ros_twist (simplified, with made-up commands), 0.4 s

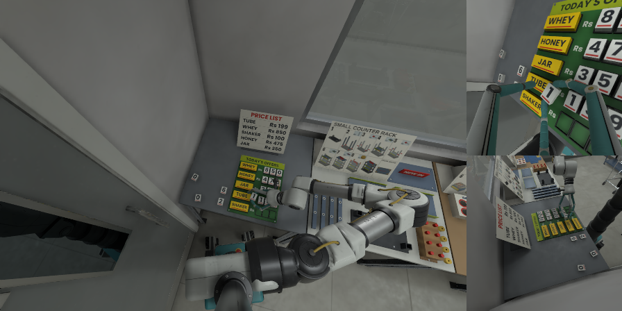R 340 -152 71, 35 53 -77, -43 -64 -64, 44, tips 0 -28 199, 25 14 199, -25 14 200. Base. Camera 41 -18 1155, 45 -5 -89, -12 -99 -1

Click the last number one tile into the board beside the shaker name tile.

twist: {linear: {x: -0.128, y: -0.036, z: -0.021}, angular: {x: -0.01, y: 0.00, z: 0.36}}
gripper: {position: 0.029}
thumb: {thumb_x: 0.000, thumb_y: 0.000, thumb_z: 0.000}
index: {index_x: -0.003, index_y: -0.001, index_z: -0.001}
middle: {middle_x: 0.000, middle_y: 0.000, middle_z: 0.000}
cmd_vel: {linear: {x: 0.000, y: 0.000}, angular: {z: 0.000}}
